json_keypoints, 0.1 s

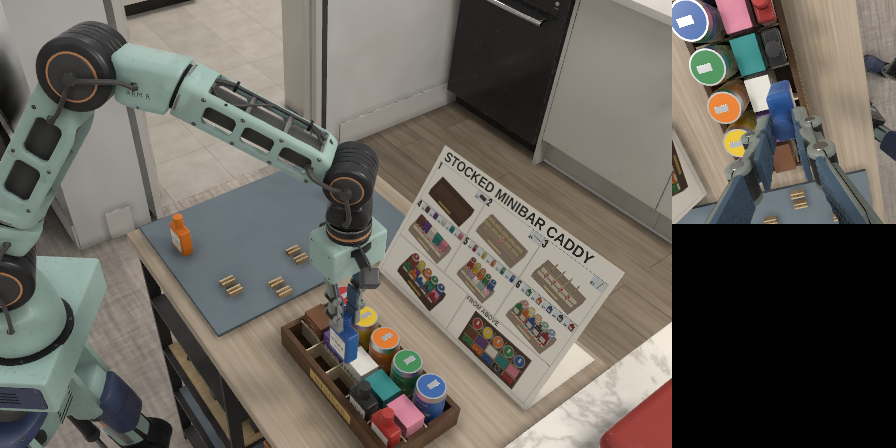R 546 13 1098, 0 1 -100, -79 -61 -1, 19. Base. Camera 541 -671 1909, -1 74 -67, 100 4 2
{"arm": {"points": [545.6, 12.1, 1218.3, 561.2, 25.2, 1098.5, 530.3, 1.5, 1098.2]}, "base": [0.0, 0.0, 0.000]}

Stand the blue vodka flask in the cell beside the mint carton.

{"arm": {"points": [545.5, 7.8, 1214.3, 557.7, 17.4, 1094.4, 534.1, -0.7, 1094.3]}, "base": [-0.1, 0.1, 0.000]}
